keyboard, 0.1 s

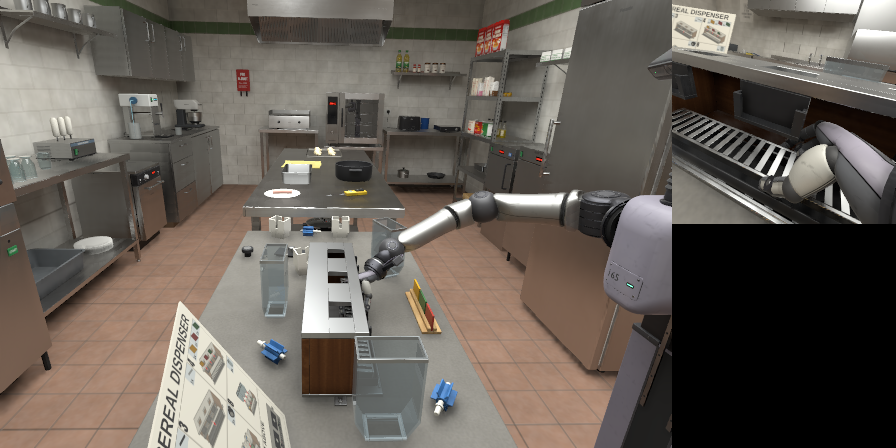R 57 517 817, -5 75 -66, -99 -10 -3, 28, tips 12 13 104, 12 68 105, 5 38 52, -9 36 47. Base. Camera 563, 1 33 94, 100 -2 0

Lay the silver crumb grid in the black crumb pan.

> d2 w1 x15
